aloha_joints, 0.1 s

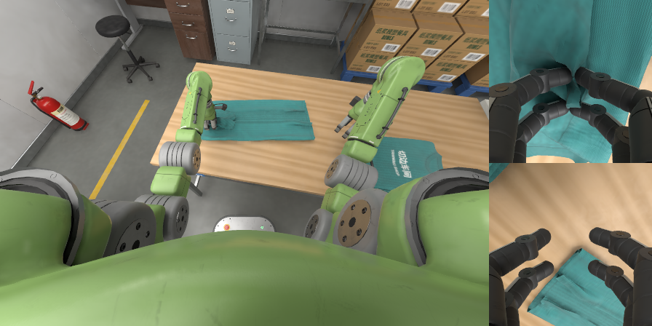R joints 28 2 73 44 105 165 -53, 491 -416 957, 0 0 -100, -64 77 0, 36, tips 19 -26 146, 18 26 146, -18 26 146, -18 -26 146. L joints -3 17 50 30 41 -119 48, 606 166 829, 0 0 -100, -100 -6 0, 0, tips 18 9 142, 18 -6 141, -18 -8 142, -18 7 141. Torso joints 690. Base. Head 0 66. Camera 94 -1 1513, 40 0 -91, 0 -100 0
[-0.057, 0.294, 0.871, 0.524, 0.712, -2.083, 0.829, 0.00, 0.018, 0.009, 0.142, 0.018, -0.006, 0.141, -0.018, -0.008, 0.142, -0.018, 0.007, 0.141, 0.492, 0.030, 1.269, 0.765, 1.840, 2.871, -0.917, 0.28, 0.019, -0.026, 0.146, 0.018, 0.026, 0.146, -0.018, 0.026, 0.146, -0.018, -0.026, 0.146, 0.690, 0.000, 0.000, 0.000, 0.001, 1.152]

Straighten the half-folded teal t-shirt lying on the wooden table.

[-0.057, 0.294, 0.871, 0.524, 0.712, -2.083, 0.829, 0.00, 0.018, -0.013, 0.132, 0.018, 0.022, 0.125, -0.018, 0.022, 0.125, -0.018, -0.022, 0.125, 0.492, 0.030, 1.269, 0.765, 1.840, 2.871, -0.917, 0.28, 0.019, -0.025, 0.146, 0.018, 0.026, 0.146, -0.018, 0.026, 0.146, -0.018, -0.025, 0.146, 0.690, 0.000, 0.000, 0.000, 0.002, 1.150]
